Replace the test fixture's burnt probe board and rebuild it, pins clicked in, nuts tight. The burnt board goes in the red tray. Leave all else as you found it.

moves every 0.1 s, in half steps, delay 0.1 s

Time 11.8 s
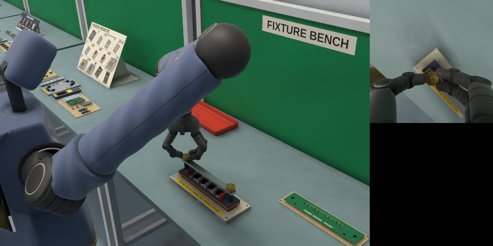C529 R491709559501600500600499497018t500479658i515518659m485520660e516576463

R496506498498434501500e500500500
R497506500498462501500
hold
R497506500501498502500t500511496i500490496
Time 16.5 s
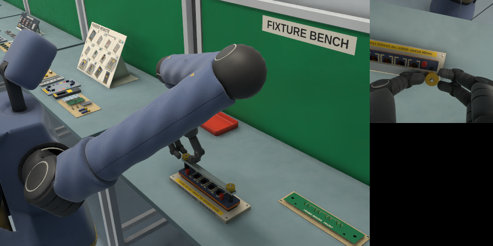C529 R492710558500600500438500578027t500475658i515524660m485524660e525588461

R496498501500594500500e506510495
R496498501500594500500
R497498502502594499500e506510498
R497500502502582499500
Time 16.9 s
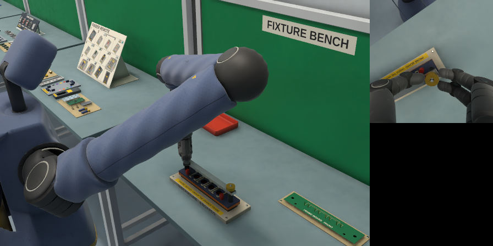C529 R491710558500600500512500599027t500475658i515524660m485524660e526590461

R496500501500566500500
R497500500500538500500
R498498501500514500500
hold
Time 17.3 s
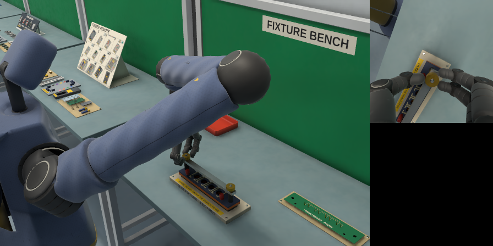C529 R491710558500600500550500587027t500475658i515524660m485524660e527592462

hold
Rt500504500i500497500m500496500
Rt500505500i500495500m500495500
Rm500495500
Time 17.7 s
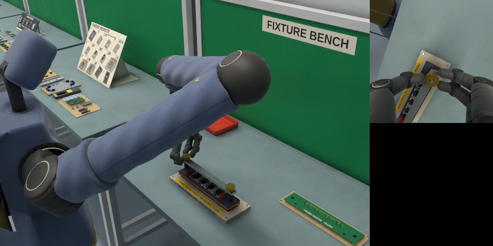C529 R491710558500600500551500586022t500477659i515521660m485522660e527592462

Rt500499500i500496500m500495500
Rt500503498i500498499m500497498
Rt500508495i500495497m500493496
R497498500500498500500t500513493i500493496m500491495
R497496500500478500500m500491495e496496495
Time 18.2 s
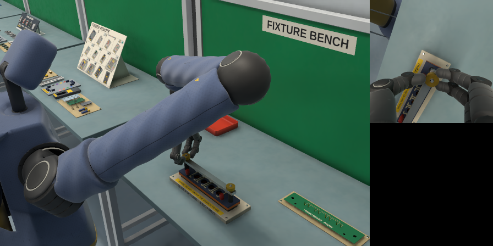C529 R491710558500600500550500586018t500478658i515517659m485519660e527592462

R498494501500452500500t500513494i500492497m500489495
R498494501499428498500
R498494501500412500500e495494496
R498494501500404500500m500489495
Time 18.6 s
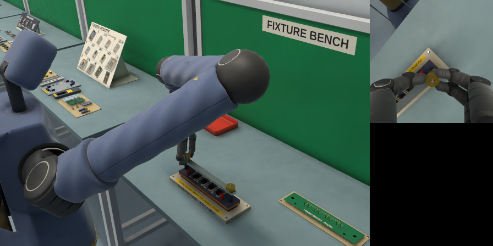C529 R491710558500600500512500599016t500479658i515516659m485519660e526591461

R498494501500402500500e495494496
R500496503499402498500
R498494504499402498500e496492501
R498494504498402501500t500511495i500494498m500490496
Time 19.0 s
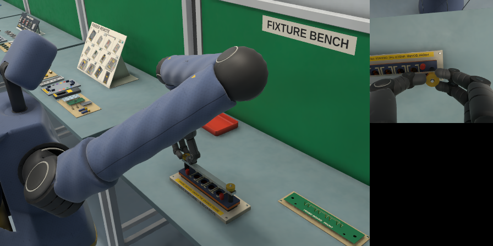C529 R492710558500600500436500577016t500479658i515516659m485519660e525588461

R497496502498404501500e494492499
R497496502500402500500t500511495m500491496
R495496504499402498500t500510495i500495498e494490502
R495496504500402500500t500509495m500492496
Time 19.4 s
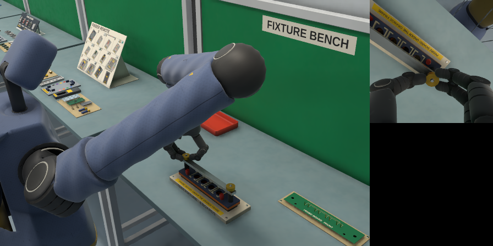C529 R492710558500600500401500516016t500479659i515516659m485519660e523586461

R495496504500402500500i500496498e494492499
R495496504500402500500m500493496
R495496504499404498500e492490503
R495496504499404498500
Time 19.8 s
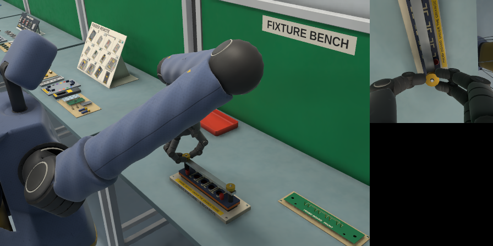C529 R492710559500600500415500447016t500479658i515517659m485519660e522584462

R494496502500402500500e494492502
R494496502498402501500
R494496502500404500500e494492502
R494498502500404500500t500510495i500495498m500491496
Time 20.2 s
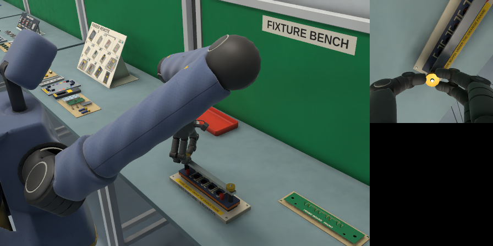C529 R492710559500600500471500404016t500479658i515517659m485519660e521582462

R493496500500402500500e494494499
R493496500500402500500
R494498499500402500500m500491495e493492500
R494498499500402500500
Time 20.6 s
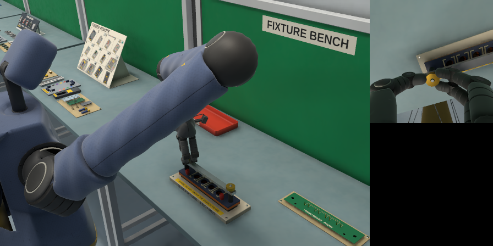C529 R492710559500600500542500409016t500479658i515517659m485519660e519580463

R494496499499402498500
R494498499500402500500e492492499
R494498499500404500500
R496496498500404500500
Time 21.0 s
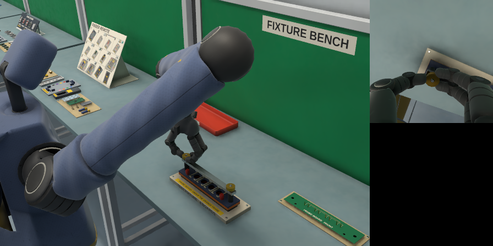C529 R491710559500600500588500452016t500479658i515517659m485519660e518578463

R496498498498404501500e496494498
R497498500498410501500
R497496500500422500500
R497496500500444500500e496496495
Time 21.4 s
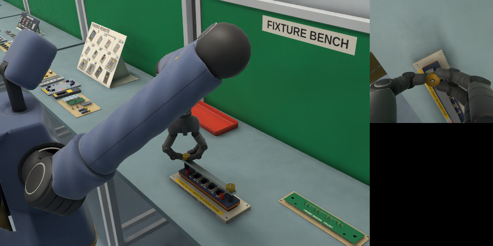C529 R491710559500600499598500519016t500479658i515517659m485519660e516576464

R498498501500472500500
Rt500509496
Rt500507497i500497499m500492497
Rt500507496i500496498m500492496
Rt500505498i500498499m500495498
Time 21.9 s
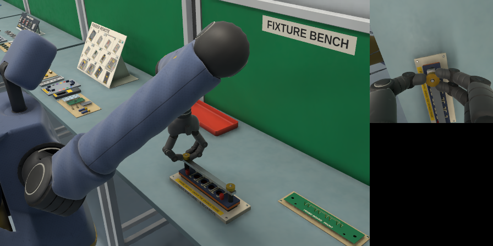C529 R491710559500600500593500537016t500479658i515517659m485519660e515575463

R497498500500504500500t500501500i500499500m500499500
R497498500500508500500t500499500i500501500m500501500
R497498500500514500500t500498500i500502500m500502500
R498498501499524498500t500497500i500504500m500503500
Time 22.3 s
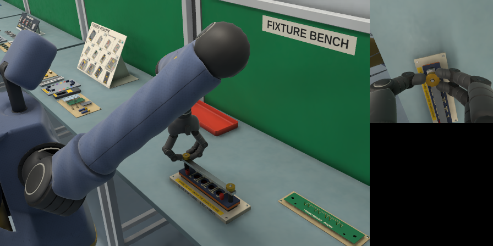C529 R491710559500600500594500533019t500478659i515518659m485521661e515576463

R498496501499540498500t500497500i500504500m500503500
R498496501500560500500i500503500e505506496
R498496501502578499500t500498499m500501499
R497496502502590499500t500500499i500502500
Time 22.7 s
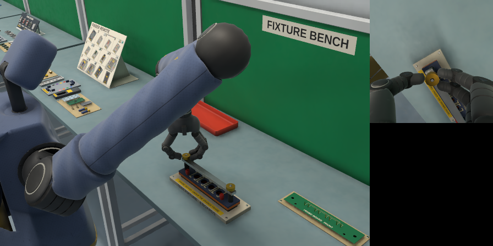C529 R491710559500600499600500497026t500475659i515522660m485524661e516576463

R497498502500594500500e511512494
R498498501500596500500t500500501
R498498501500594500500e509512496
R498498501500594500500
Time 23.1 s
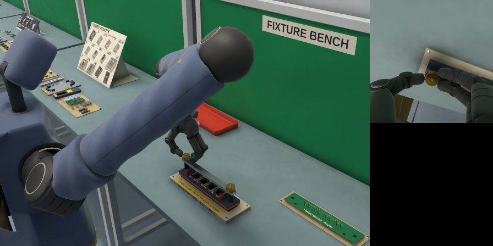C529 R491710559500600500569500427027t500474659i515524660m485524660e518579463

R498498501500594500500e509512496
R498498501500594497500
R497498500500596497500
R497498500500596500500e509514496
